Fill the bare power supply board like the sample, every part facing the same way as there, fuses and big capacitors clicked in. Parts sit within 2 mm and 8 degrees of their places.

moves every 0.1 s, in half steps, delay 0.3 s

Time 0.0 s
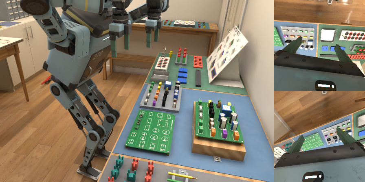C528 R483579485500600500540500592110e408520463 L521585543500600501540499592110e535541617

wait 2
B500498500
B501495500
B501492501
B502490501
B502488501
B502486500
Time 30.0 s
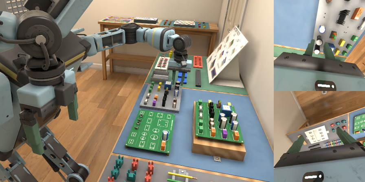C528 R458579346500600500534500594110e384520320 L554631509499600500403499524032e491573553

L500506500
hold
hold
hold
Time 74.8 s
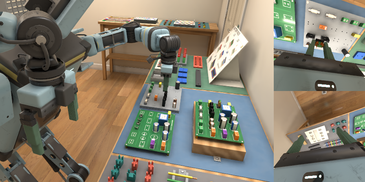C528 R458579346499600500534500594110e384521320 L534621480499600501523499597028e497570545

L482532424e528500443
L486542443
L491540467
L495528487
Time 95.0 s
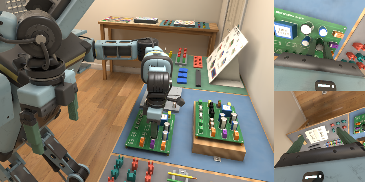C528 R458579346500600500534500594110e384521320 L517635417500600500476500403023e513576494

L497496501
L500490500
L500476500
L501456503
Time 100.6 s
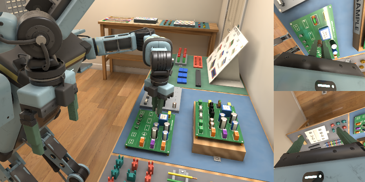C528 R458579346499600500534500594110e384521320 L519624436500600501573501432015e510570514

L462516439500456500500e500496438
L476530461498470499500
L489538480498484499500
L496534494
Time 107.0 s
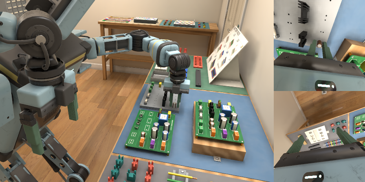C528 R458579346499600500534500594110e384521320 L545637471500600501597500476019e503578536

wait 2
L500498500500500500495
L500492500
L500484500500500500504
L498474499
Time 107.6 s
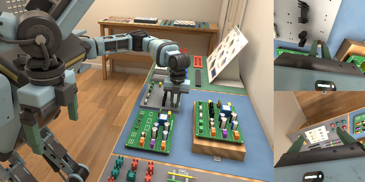C528 R458579346499600500534500594110e384521320 L544637471500600501597500476015e503578536

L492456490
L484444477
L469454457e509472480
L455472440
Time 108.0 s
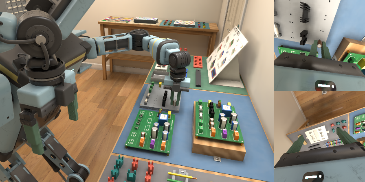C528 R458579346499600500534500594110e384521320 L544634471500600501597500476015e503576536

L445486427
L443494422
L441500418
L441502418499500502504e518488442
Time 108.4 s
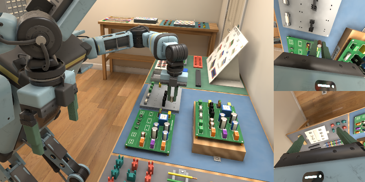C528 R458579346500600500534500594110e384522320 L536624460500600501597500477015e506571529

L440502420
L440500420
L442510421
L447516428
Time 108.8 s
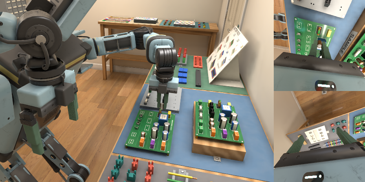C528 R458579346500600500534500594110e384521320 L523623442500600501597500477015e510569516

L458528442
L472538461
L485534480e502512477
L496522494e501506494
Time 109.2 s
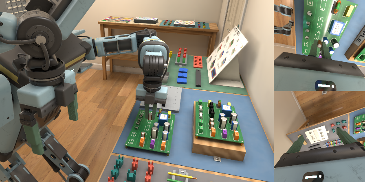C528 R458579346499600500534500594110e384521320 L511626426500600501597500476015e512571501

L500510500e500502500
hold
L500500500
hold
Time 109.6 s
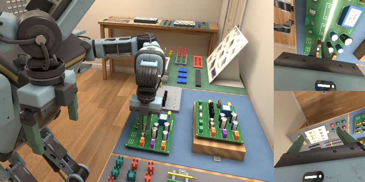C528 R458579346500600500534500594110e384521320 L508632422499600501597501477015e512573498

hold
L500506500
L499512497
L499514497
L500512500
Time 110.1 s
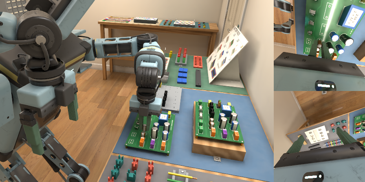C528 R458579346499600500534500594110e384521320 L508633422500600501597501477015e512573498

L500512500
L500512500
hold
hold
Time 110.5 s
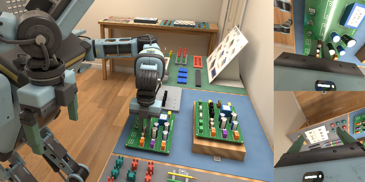C528 R458579346499600500534500594110e384521320 L508636421500600501597501476015e513575498

L500502500501500498510
L500502500501500498506
L500498500
L500488500
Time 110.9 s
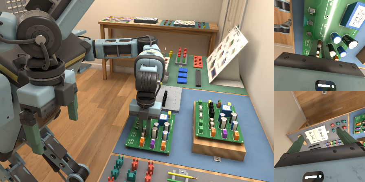C528 R458579346500600500534500594110e384521320 L508637421500600501597500477017e513575498

L501474503499498502500
L506456511500490500500
L512442523500480500520
L520448544500464500500e495470546
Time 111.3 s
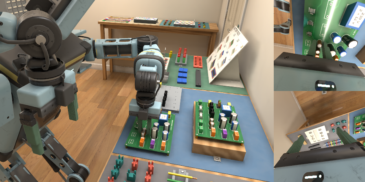C528 R458579346499600500534500594110e384521320 L508635421500600501597500477021e512574498

L529466566500448500500e492478562
L536482580500436500500e488490576
L538494585500430500500e484496578
L540502586500430500500e481504581
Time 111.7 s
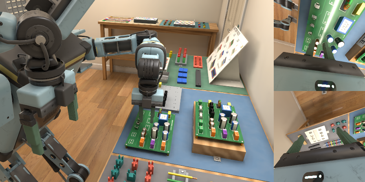C528 R458579345499600500534500594110e384521320 L511625427500600501600500492036e512569504

L540500586500430500500e477502575
L540500586502430501500e475502570
L540500586500430500500e472504566
L538500585500430500500e470508566
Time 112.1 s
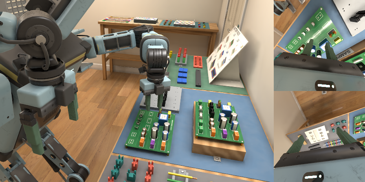C528 R458579346500600500534500594110e384521320 L519623445500600501590500543041e508568521

L537498583500432500500e471506555
L532502570500444500500e474502543
L524508553502458501500
L515518531502474501500
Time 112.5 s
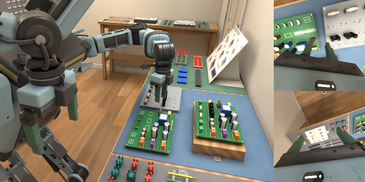C528 R458579346500600500534500594110e384521320 L529623467500600501550500587041e500569540

L508530512500488500500
L501544503
L500548500
L500538500
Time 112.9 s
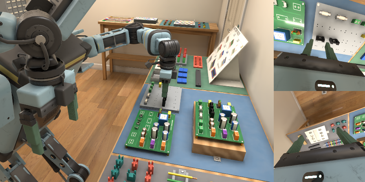C528 R458579346500600500534500594110e384522320 L533625476499600501525499597041e498571544

L500522500
L500510500
hold
hold
